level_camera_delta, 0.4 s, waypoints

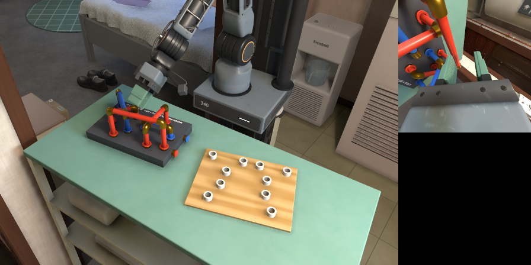R -160 582 791, -52 65 -56, -12 -70 -70, 38. Base. Camera 1623, 2 66 75, 100 -3 0

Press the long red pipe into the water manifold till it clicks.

R514493488532509487500 B500500500
